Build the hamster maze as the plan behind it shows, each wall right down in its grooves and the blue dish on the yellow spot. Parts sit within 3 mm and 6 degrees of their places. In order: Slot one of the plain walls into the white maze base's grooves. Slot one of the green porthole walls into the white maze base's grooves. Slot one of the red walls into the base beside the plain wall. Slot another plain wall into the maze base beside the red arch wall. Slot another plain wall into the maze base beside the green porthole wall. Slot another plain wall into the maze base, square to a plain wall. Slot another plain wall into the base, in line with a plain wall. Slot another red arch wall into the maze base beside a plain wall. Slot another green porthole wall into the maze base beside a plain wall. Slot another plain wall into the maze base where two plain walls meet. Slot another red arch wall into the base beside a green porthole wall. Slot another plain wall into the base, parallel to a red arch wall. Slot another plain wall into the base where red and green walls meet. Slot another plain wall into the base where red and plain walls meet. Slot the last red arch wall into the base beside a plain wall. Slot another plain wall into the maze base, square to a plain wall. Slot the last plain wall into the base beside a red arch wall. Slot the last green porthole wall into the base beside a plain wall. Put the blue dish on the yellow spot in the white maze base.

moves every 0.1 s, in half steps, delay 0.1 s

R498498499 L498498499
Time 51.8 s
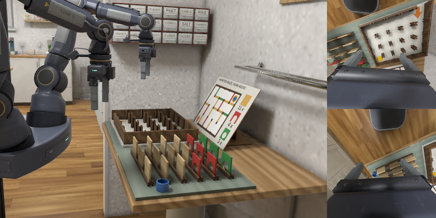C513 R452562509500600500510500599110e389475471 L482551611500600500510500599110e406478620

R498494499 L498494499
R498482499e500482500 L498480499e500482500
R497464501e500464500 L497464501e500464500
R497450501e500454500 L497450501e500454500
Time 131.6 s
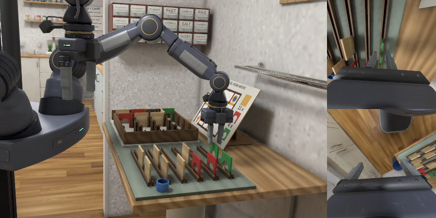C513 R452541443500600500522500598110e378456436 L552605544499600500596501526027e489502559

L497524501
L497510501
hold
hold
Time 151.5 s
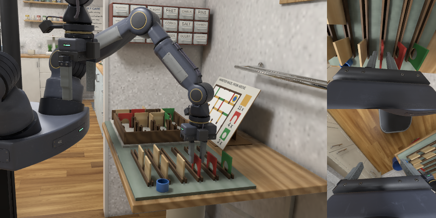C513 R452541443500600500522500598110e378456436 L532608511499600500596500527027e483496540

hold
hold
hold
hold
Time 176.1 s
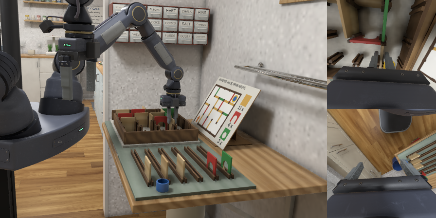C513 R452541444500600500522500598110e378456436 L514606623500600500596500527019e469486602

L497494501500500500508
L497478501
L499462497
L500450488
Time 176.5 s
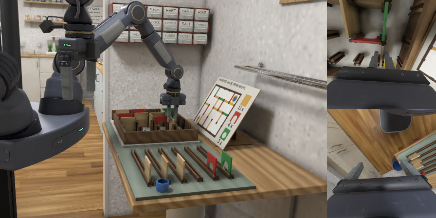C513 R452541444500600500522500598110e378456436 L514602623500600500596500527019e467484602

L498452471
L501462440
L502478410
L504490391
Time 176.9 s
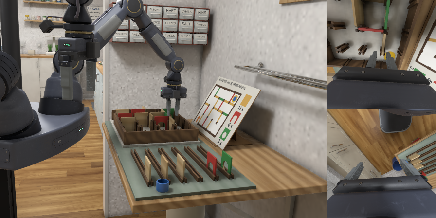C513 R452541444500600500522500598110e378456436 L515594611500600500596500527027e464477596

L504496386
L505498382
L503498385
L502500383
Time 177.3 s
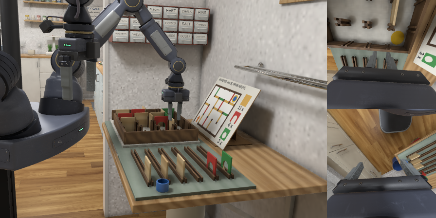C513 R452541443500600500522500598110e378456436 L516594588500600500596500527027e466474585

L504500384
L504498386
L503498385
L503498388
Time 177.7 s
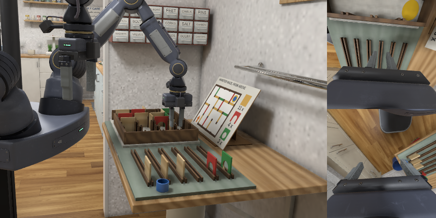C513 R452541443500600500522500598110e378456436 L516594563500600500596500527027e469473572

L504498384
L503498388
L503498385
L505498385
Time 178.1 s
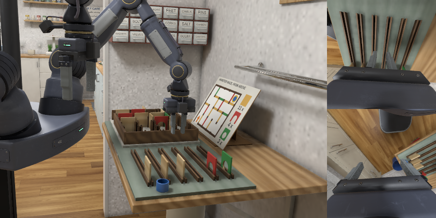C513 R452541443500600500522500598110e378456436 L517594539500600500596500527027e471475559

L504500384
L504504391
L504512395
L501530415
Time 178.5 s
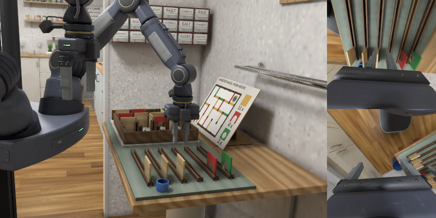C513 R452541443500600500522500598110e378456436 L518596513500600500596500527027e473479544

L501544440
L500552472
L500552493
L499538502
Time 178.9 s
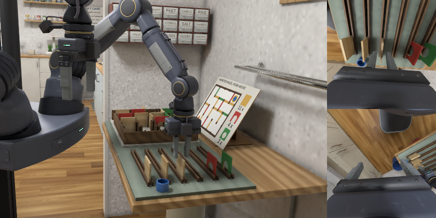C513 R452541443500600500522500598110e378456436 L518606507500600500596500527027e476487537

L499518502
L499506502
hold
hold
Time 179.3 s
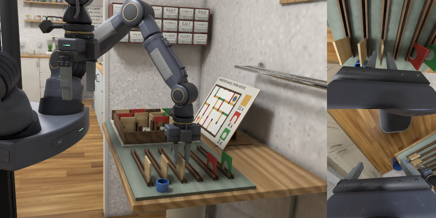C513 R452541443500600500522500598110e378456436 L518608507500600500596500527027e477489536

L499498502500500500473
hold
hold
hold
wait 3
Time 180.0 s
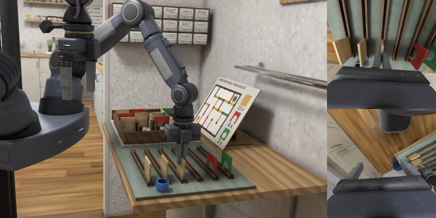C513 R452541443500600500522500598110e378456436 L518608507500600500596500527005e477489536

L497488501
L497472501
L497442505
L497412512
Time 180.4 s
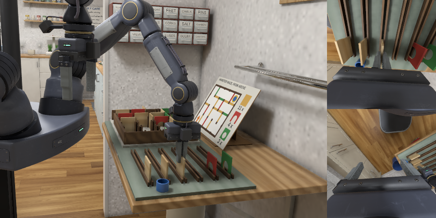C513 R452541443500600500522500598110e378456436 L518605507500600500596500527005e475485538

L492402533
L485410556
L482432582
L476460600
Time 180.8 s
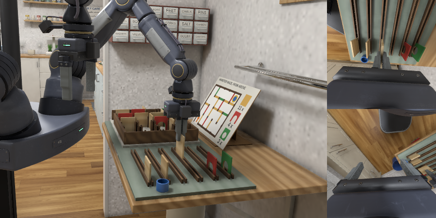C513 R451541443500600500522500598110e378456436 L516584518500600500596500527005e467472550

L474482610
L473492616
L474498610
L473500612
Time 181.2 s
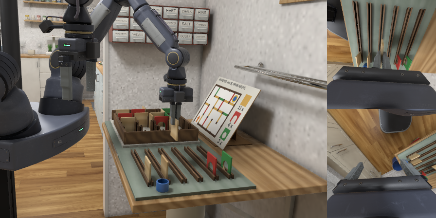C513 R452541443500600500522500598110e378456436 L512582539500600500596500527005e462467564

L472500614
L471500615
L472500614
L472498614
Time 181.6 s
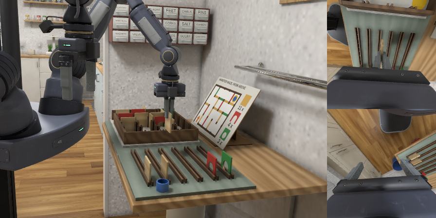C513 R452541443500600500522500598110e378456436 L507582562500600500596500527005e456464577

L473498612
L473498612
L474500615
L472500614
